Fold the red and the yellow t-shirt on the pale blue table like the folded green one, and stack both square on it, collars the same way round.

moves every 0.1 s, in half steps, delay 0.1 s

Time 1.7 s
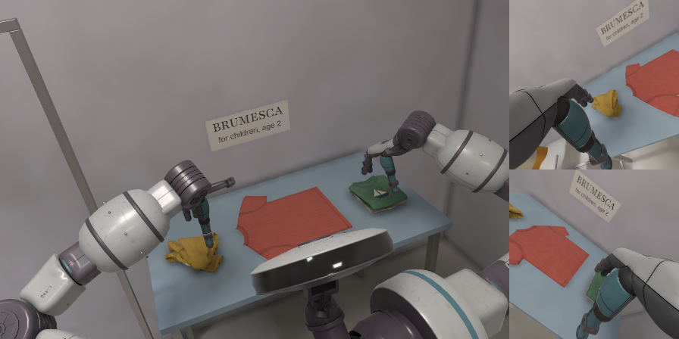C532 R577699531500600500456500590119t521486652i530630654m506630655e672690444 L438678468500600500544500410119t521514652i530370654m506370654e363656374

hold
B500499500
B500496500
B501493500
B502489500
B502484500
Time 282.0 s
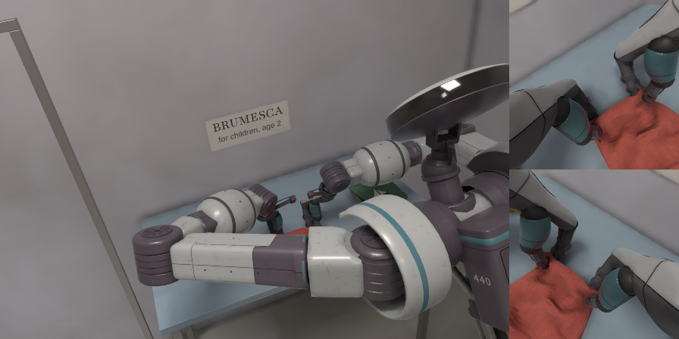C532 R520751539497597474451521584006t522540655i530566656m506568655e649687557 L489750531518597482518479404004t522460653i530435655m506435654e424658422

Rm500493499
Rt500506499i500496499m500498499
Rt501518495i499488496m500495497
R500502500t502531489i499480492m501492495
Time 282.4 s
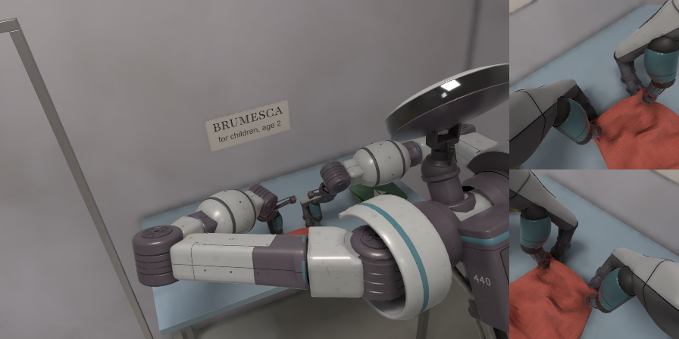C532 R520751539497597474451521584004t522541654i530566656m506565655e649687557 L489750531518597482518479404003t522459653i528435655m506436654e424658422

Rt503538484i498475488m501488493
Ri497476489 Li500524490m500511495
Lt504466487
Rm501489494
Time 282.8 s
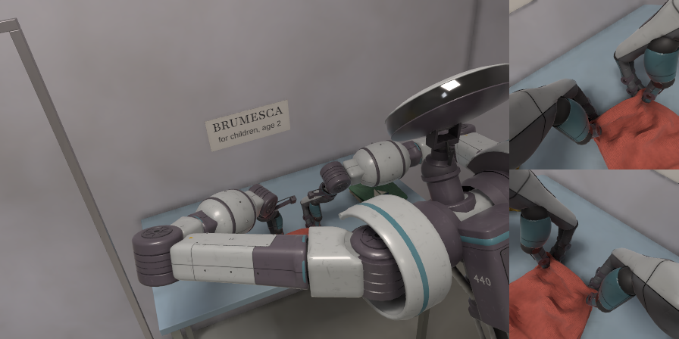C532 R520751539497597474451521584002t523542654i531565655m506565654e649687557 L489750531518597482518479404003t522459653i530436655m505436654e424658422

Rt503537485 Lt504464486i499524489m501511495
hold
Lm502511495
Lt504463485i499524489m502511494
hold
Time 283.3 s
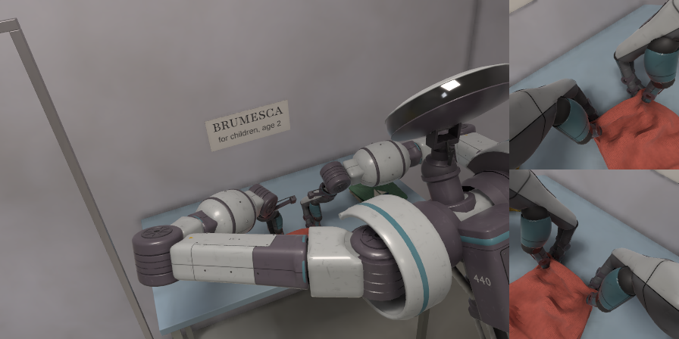C532 R520751539497597474451521584002t523542654i531565655m506565654e649687557 L489750531518597482518479404003t522460654i530436655m506437655e424658422

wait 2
Li498524489
hold
R500498500 L499496498
R502492499 L499490498
R502480499 L501480497
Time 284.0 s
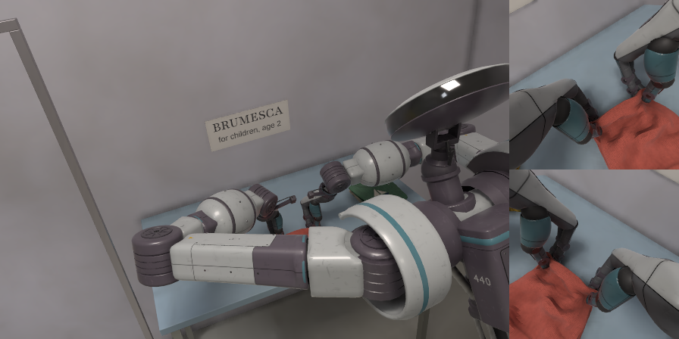C532 R520750539497597474451521584002t523542654i531565655m506565654e649687557 L489749531518597482518479404003t522460654i530437655m505437654e424657421

R503468498 L502468496
R502456496e500474507 L501456494i498524489
R502448496e498470508 L501450494
R501444497e498470508 L501446494m502512494e497472488
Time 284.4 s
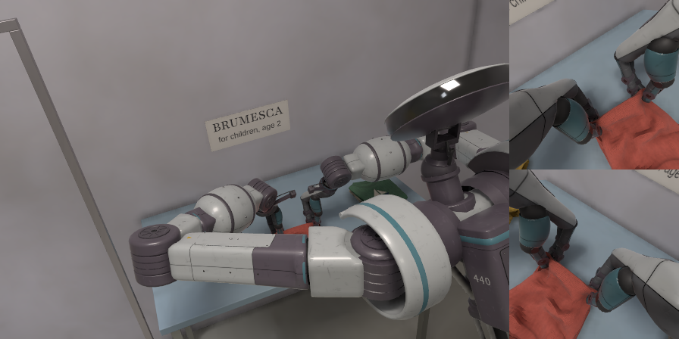C532 R520742538497597474451521584002t523542654i531565655m506565654e649682558 L489741530518597483518479404002t522460654i531437655m505437654e424654419

R501444497e498472508 L501444497e498472489
R500442500501500502500e500470507 L499444498502500499500e499474487
R502444499504500502500 L499444498503500501500t503462485
R502444499507500503500 L499444498506500501500
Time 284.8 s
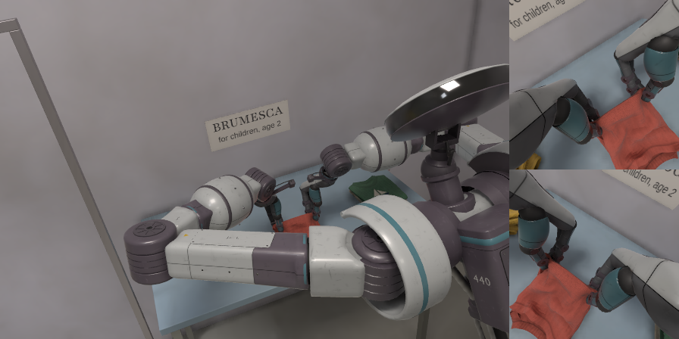C532 R520731538496597476451519585002t523542654i531565655m506565654e649677560 L489730530518597484518481404003t523460654i531437655m508437655e423649416

R500444500507500503500 L499444498508500502500
R498442501508500505500 L499444498510500501500
R498442501508500505500e502468506 L499444498510500501500
R499446503508500505500e500468504 L500446500508500502500
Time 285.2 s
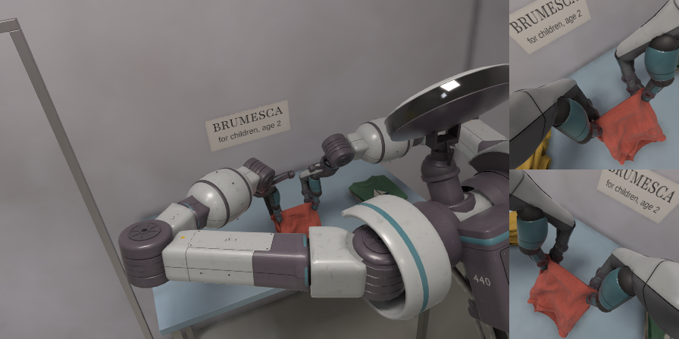C532 R520719538493598481450513586002t523542654i531565655m506565654e649672561 L489718529517598490519487403003t523460654i531437655m508437655e423647411

R500446504508500505500e499472503 L499444503508502502500
R498446508508500505500e499474503 L499446506508502502500
R496448512509500503500e500472504 L497450509510500501500
R494450516510500505500e499474503 L494450513511500502500
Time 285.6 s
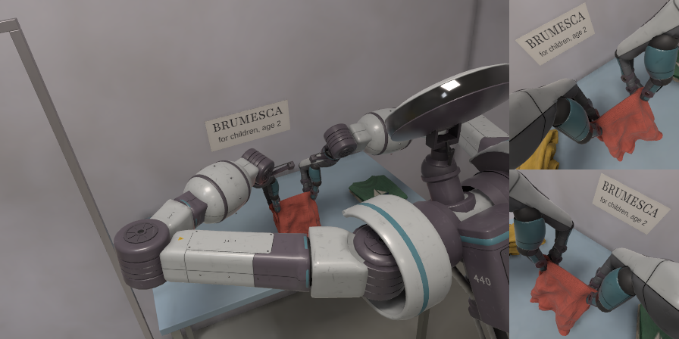C532 R520708540490599487450506586002t523542654i531565656m506565654e649666561 L489707531516599497518494402002t523459654i531436655m508437655e423644409

R495456518508500505500e501478502 L494456516508500502500
R495464518505500504500e501482502 L495464515507500500500
R495474515504500502500 L496474512506500501500
R497486507 L497486507
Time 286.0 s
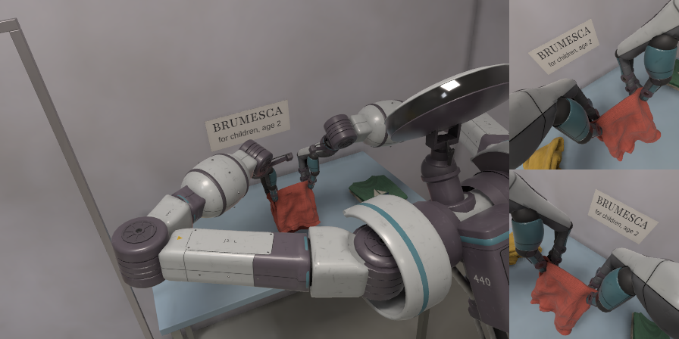C532 R518701543487599491450501586002t523542654i531565656m506565654e649662562 L488700534515599502518499402002t523459654i531436655m508437655e423642408

R498492501503500501500
R500498500
hold
hold
